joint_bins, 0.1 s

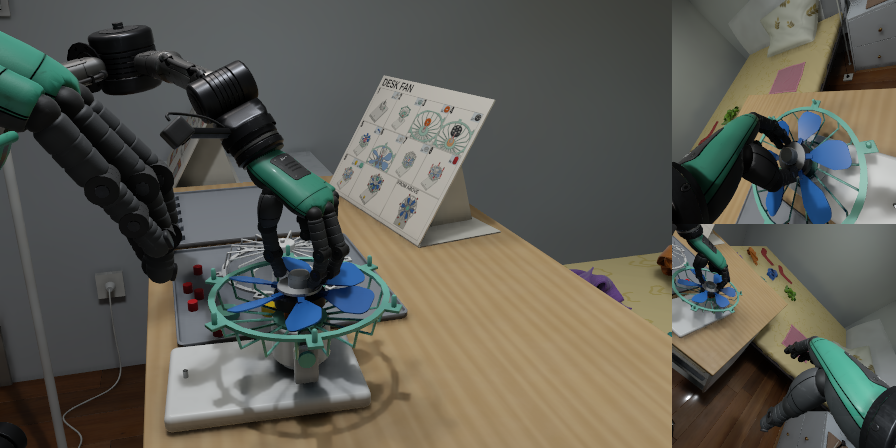R joints 106 79 -52 126 -80 89 -155, 419 -239 322, 0 0 -100, 91 42 0, 96, tips 15 -12 123, 21 106 124, 4 106 125, -13 107 122, -28 104 102. L joints 121 61 -104 121 76 -56 38, 519 139 146, 0 0 -100, -89 46 0, 35, tips 15 -22 124, 23 -72 126, 6 -72 125, -9 -40 65, -21 -39 59. Torso joints 162. Base. Camera 574 -510 442, -2 94 -34, 100 2 -1

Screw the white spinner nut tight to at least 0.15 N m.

128 129 128 128 128 128 128 255 128 128 128 128 128 128 128 128 128 128 128 128 128 128 128 128 116 129 129 116 100 178 93 128 128 128 128 128 128 128 128 128 128 128 128 128 128 128 128 128 128 128
